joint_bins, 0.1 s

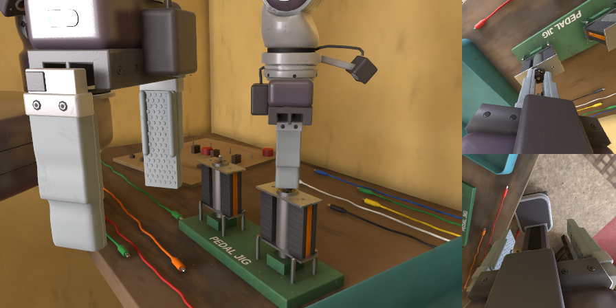R joints -16 -10 40 110 0 40 16, 331 -114 211, 0 0 -100, 0 -100 0, 94. L joints -6 13 31 106 0 30 -165, 396 155 146, 0 0 -100, -17 99 0, 16. Torso joints 760. Base. Camera 470 -338 304, -28 93 -25, 96 29 -1

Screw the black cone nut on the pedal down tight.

128 128 128 128 128 128 128 255 128 128 128 128 128 128 128 84 128 128 128 128
